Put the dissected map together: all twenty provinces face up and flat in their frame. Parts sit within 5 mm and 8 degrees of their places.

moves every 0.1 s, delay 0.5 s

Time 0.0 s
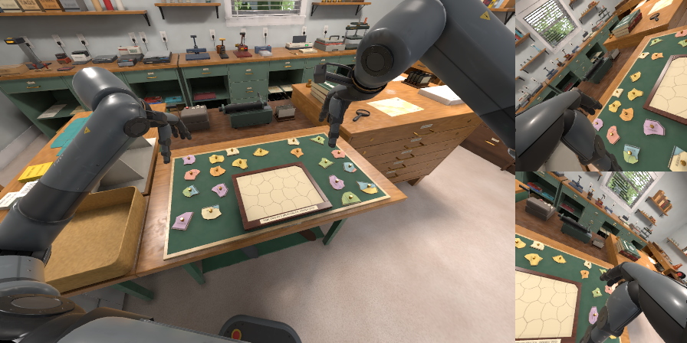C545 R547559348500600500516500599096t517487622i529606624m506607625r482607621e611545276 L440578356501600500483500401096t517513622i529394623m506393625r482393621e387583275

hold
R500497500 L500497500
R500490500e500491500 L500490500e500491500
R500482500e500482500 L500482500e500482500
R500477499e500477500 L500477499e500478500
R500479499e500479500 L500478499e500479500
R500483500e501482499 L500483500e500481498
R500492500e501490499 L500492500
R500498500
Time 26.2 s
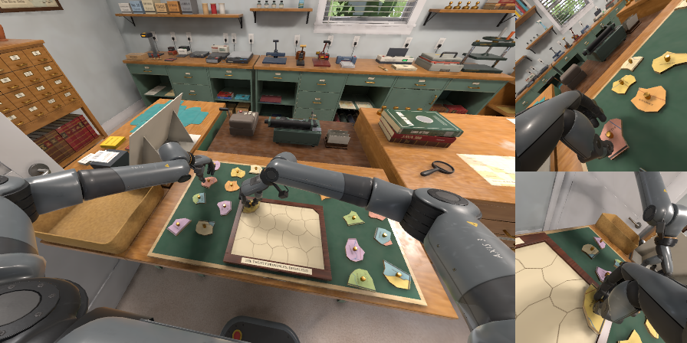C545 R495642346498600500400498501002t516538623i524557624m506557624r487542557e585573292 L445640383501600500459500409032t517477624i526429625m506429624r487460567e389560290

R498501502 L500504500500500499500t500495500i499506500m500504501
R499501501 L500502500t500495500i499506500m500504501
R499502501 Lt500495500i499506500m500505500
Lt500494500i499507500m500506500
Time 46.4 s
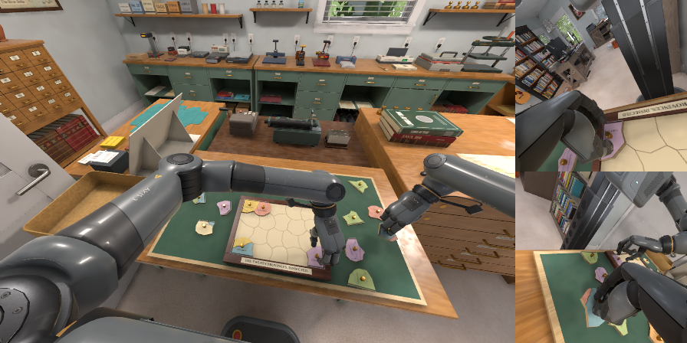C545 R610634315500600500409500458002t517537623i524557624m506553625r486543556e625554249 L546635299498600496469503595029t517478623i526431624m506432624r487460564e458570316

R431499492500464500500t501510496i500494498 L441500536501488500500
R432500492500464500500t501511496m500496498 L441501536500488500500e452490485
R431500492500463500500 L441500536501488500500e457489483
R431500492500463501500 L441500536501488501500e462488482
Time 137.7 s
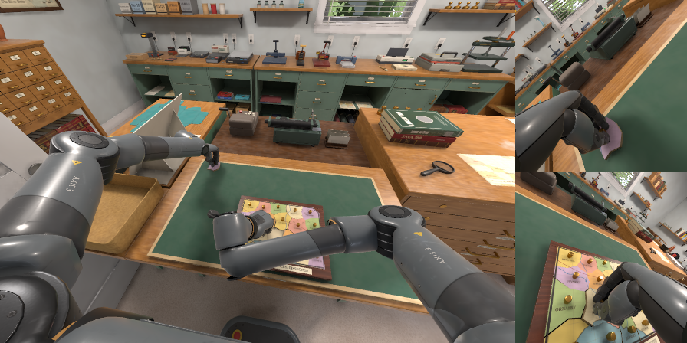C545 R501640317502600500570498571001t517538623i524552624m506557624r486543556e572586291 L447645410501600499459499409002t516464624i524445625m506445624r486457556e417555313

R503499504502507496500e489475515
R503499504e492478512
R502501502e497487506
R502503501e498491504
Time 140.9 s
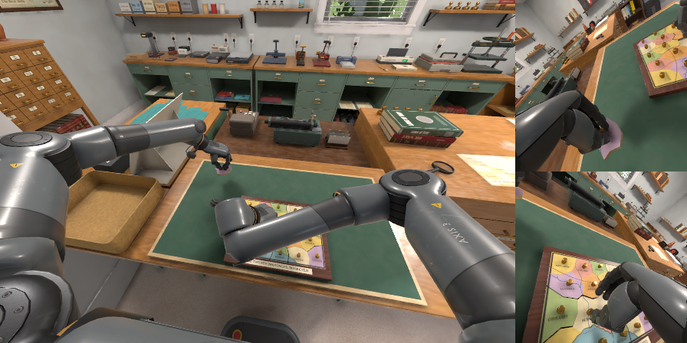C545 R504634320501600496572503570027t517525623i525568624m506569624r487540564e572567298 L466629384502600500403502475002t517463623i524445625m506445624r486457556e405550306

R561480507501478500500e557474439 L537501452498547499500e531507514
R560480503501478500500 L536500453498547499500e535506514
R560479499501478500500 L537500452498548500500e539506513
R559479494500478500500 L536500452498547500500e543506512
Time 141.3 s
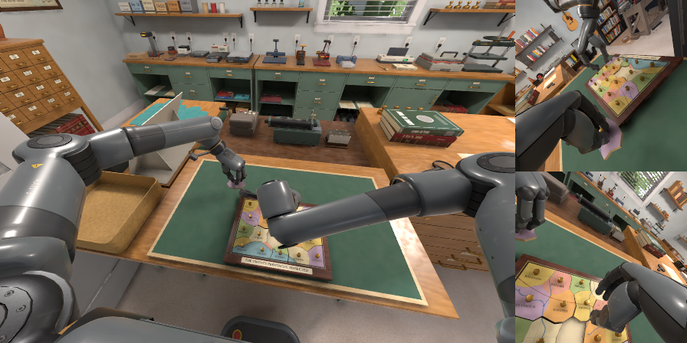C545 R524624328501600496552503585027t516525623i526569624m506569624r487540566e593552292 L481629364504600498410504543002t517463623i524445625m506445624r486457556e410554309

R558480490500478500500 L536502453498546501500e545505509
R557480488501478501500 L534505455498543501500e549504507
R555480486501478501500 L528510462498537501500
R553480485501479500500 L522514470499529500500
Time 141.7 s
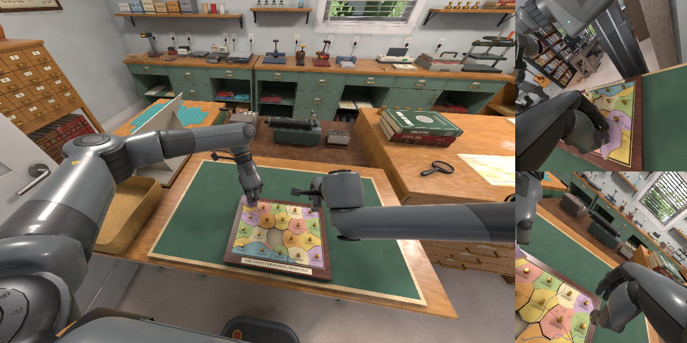C545 R550616330502600498522502598027t516525623i526569624m506569624r487540567e617541267 L495630343502600494459506591002t517463623i524445625m506445624r486457556e422557315

R545483487500482500500 L515517479499520500500
R536486489500485500500 L509517487499513500500
R524491493500489499500 L503513495500506500500
R515495495500493499500 L501508498
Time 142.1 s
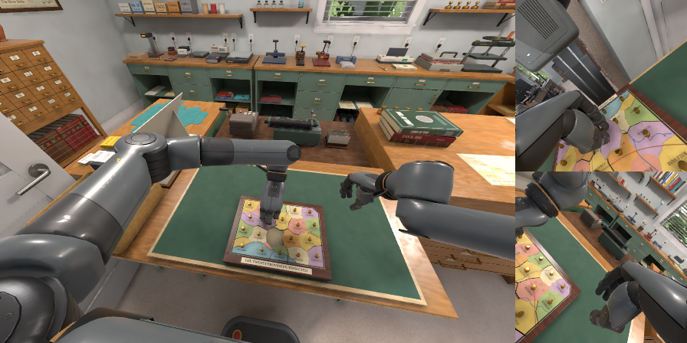C545 R574608326501600499489501599027t516525623i526569624m506569624r487540567e625531234 L510631323497600492524509597002t517463623i524445625m506445624r486457556e441559319

R507498497
Li499508497
hold
hold
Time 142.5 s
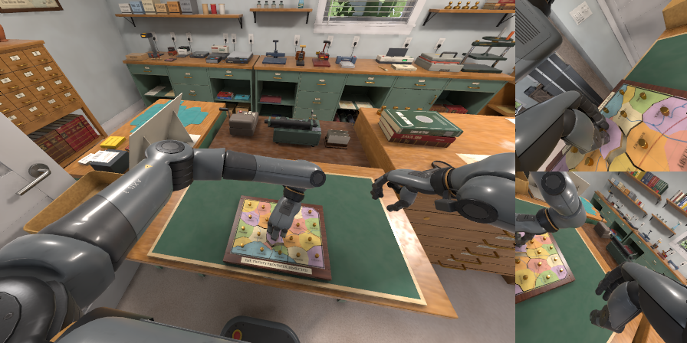C545 R593601320501600500465500594027t516525623i526569624m506569624r487540567e623528215 L515638315494599492549510586002t517463623i524445625m506445624r486457556e454563318

hold
hold
hold
L501499500
hold
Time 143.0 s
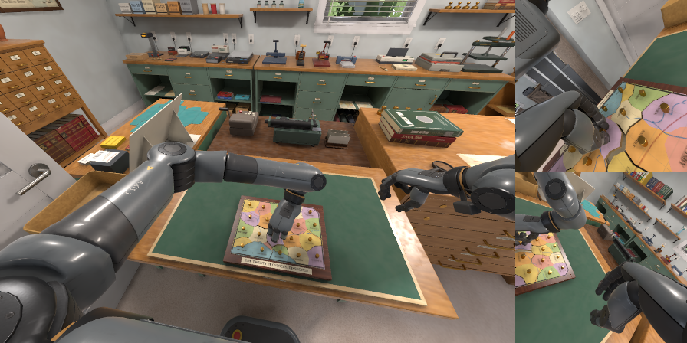C545 R595600319501600500461500592027t516525623i526569624m506569624r487540567e622528213 L515639315494600492549510586002t517463623i524445625m506445624r486457556e454564318

L500500500
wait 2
L500501500499500501500
L501502501499500502500
L501503501499499502500
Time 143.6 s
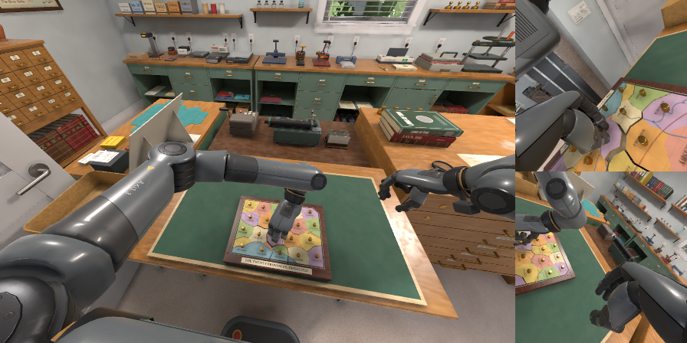C545 R595600319501600500461501592027t516525623i526569624m506569624r487540567e622528213 L516639315494600492549510586002t517463623i524445625m506445624r486457556e454564318

L501504500
L501504501
L501503502
L500502502502500499500
L499502500504500497500
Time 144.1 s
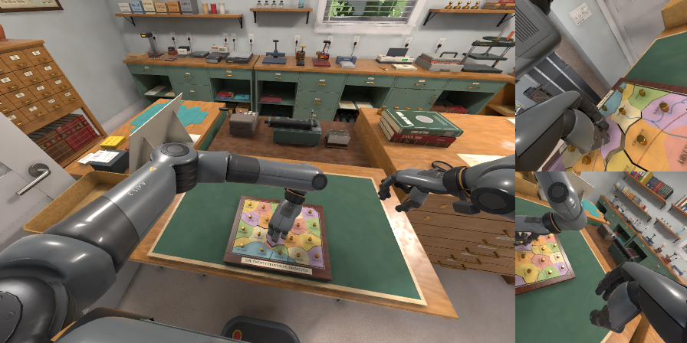C545 R595600319502600500461501592027t516525623i526569624m506569624r487540567e622528213 L516640315492599491549511586002t517463623i524445625m506445624r486457556e456565318

L498502498504500496500
L498502497504500496500
L498502498503500498500
L499502499
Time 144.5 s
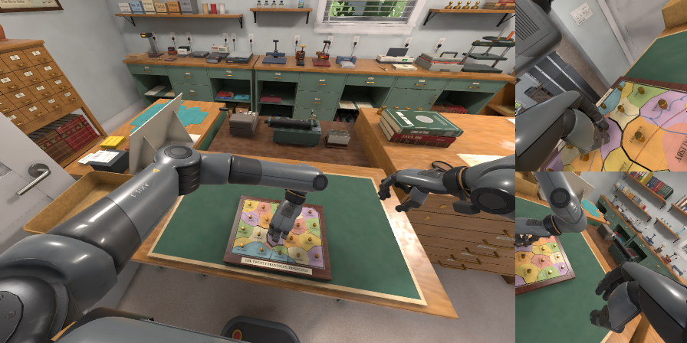C545 R595600319501600500461501592027t516525623i526569624m506569624r487540567e622528213 L516641316492599491548512587002t517463623i524445625m506445624r486457556e457566317

hold
hold
hold
Lt502494498i500504498m500503498
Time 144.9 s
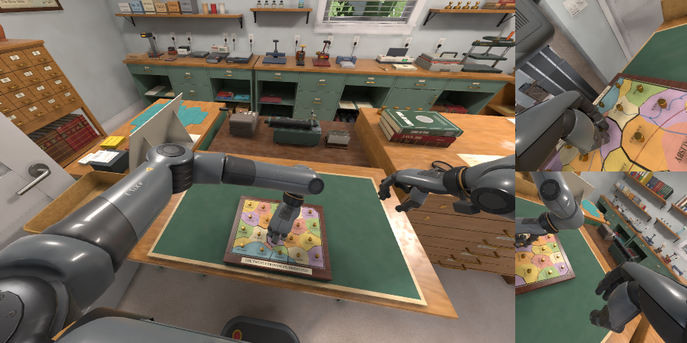C545 R595600319501600500461501592027t516525623i526569624m506569624r487540567e622528213 L516642316497600497549504587002t516463623i524445625m506445624r486457556e453565318

Lt500499500i500501500m500501500
Lt500501500i500499500m500499500
L499501500t500502500i500499500m500498500
Lt500502500i500498500m500497500
L499500500t500503500i500497500m500497500
L500495500t500509500i501489500m500492500r500501503e500494501
L499488500t501513500i501489499m500490500r500502506
L497482501500497500500t501508500r500502508
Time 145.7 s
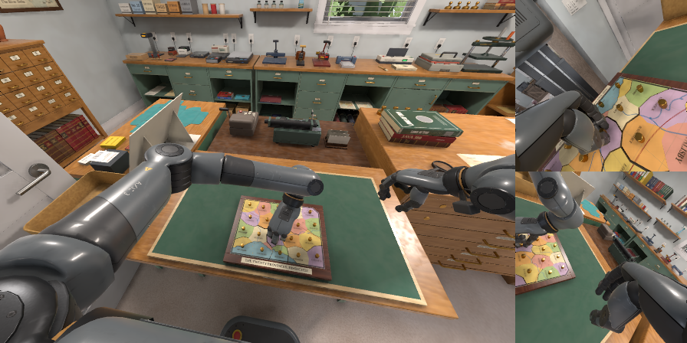C545 R595600319501600500461501592027t516525623i526569624m506569624r487540567e622528213 L516642316497600498549503587004t516465624i524444625m506444625r486457556e453565318

L494479502500492500500t500502500r500501506
L487478505500484500500r500500504
L480479508500476500500e462485500
L472481511500467499500r500500502
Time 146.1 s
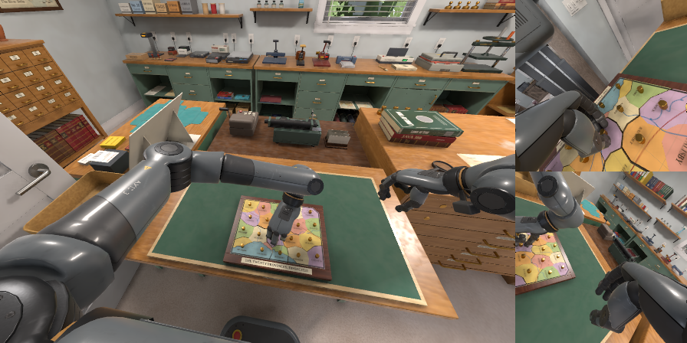C545 R595600319501600500461501592027t516525623i526569624m506569624r487540567e622528213 L516641315497600497549504587017t516471623i525437625m506438624r487458558e452564318

L466481514500459499500
L462481515500455500500e435485482
L461481515500454500500e438479476
L462482514500454500500
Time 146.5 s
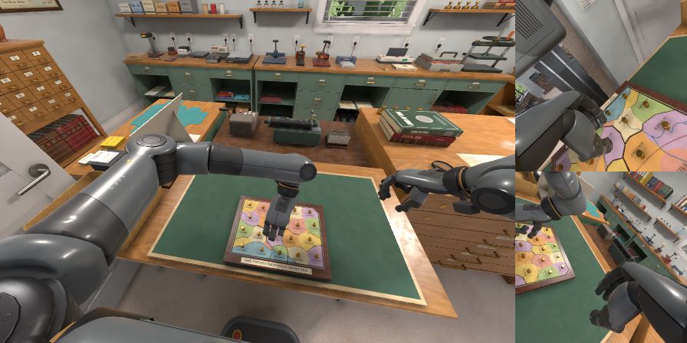C545 R595600319501600500461501592027t516525623i526569624m506569624r487540567e622528213 L511632317498600498533503594027t517475624i526431624m506432625r487460565e446560319

L462482514500454500500
L462481515500454500500
L461482516501454501500e457475455
L461482515501453501500e463472451
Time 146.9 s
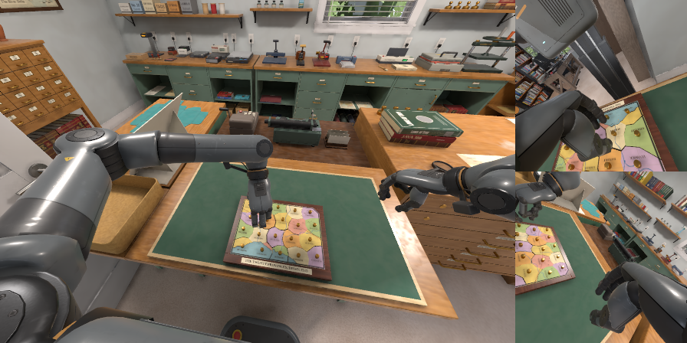C545 R595600319501600500461501592027t516525623i526569624m506569624r487540567e623528213 L497624323500600498473502596027t517475624i526431624m506432625r487460567e422554315

L462481515500453500500e469474449
L462482514500454500500
L462482514500454501500
L463482514500455501500
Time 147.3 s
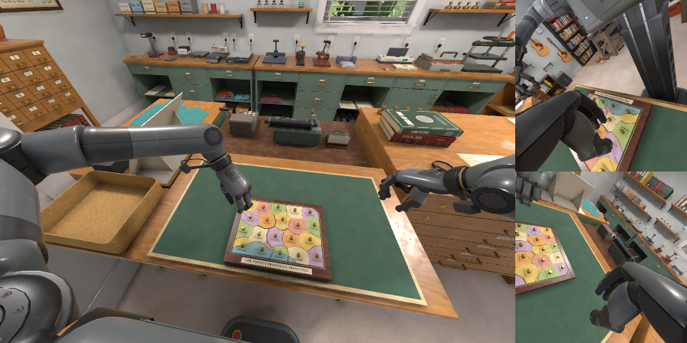C545 R595600319501600500461501592027t516525623i526569624m506569624r487540567e622528213 L482616329501600498418502557027t517475624i526431624m506432625r487460567e397545300

L465483514500457500500
L470485512500462500500
L476488509500469500500
L484492506500479500500
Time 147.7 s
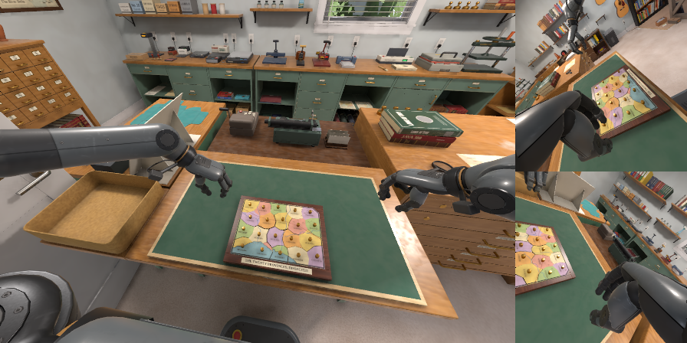C545 R595600319501600500461501592027t516525623i526569624m506569624r487540567e622528213 L465608336501600499400501491027t517475624i526431624m506432625r487460567e384534279

L491495504500488500500
L496498502500494500500
L498499501
hold
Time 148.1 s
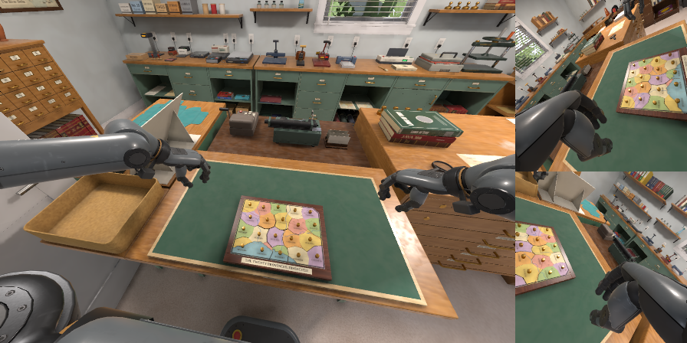C545 R595600319501600500461501592027t516525623i526569624m506569624r487540567e623528213 L452602341501600499422500437027t517475624i526431624m506432625r487460567e379528261

hold
hold
hold
hold
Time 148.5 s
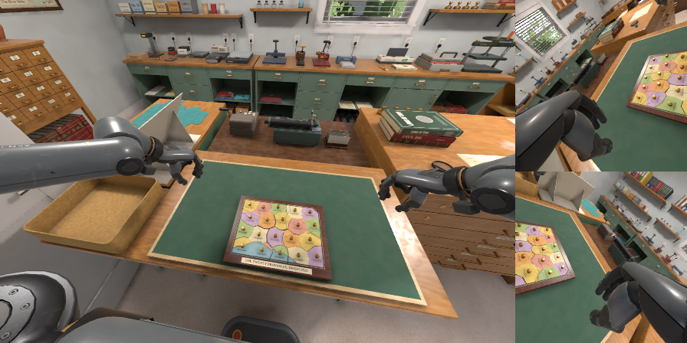C545 R595600319501600500461501592027t516525623i526569624m506569624r487540567e622528213 L448600343501600499434500425027t517475624i526431624m506432625r487460567e379527257

hold
hold
hold
hold
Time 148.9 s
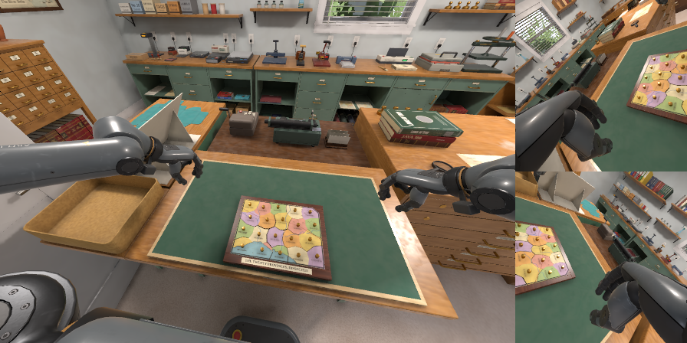C545 R595600319501600500461501592027t516525623i526569624m506569624r487540567e622528213 L448600343501600499434500425027t517475624i526431624m506432625r487460567e379526257

hold
hold
hold
hold
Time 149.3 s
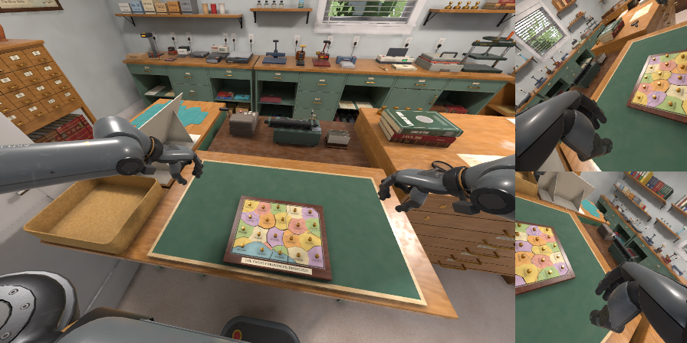C545 R595600319501600500461501592027t516525623i526569624m506569624r487540567e622528213 L448600343501600499434500425027t517475624i526431624m506432625r487460567e379526257

done
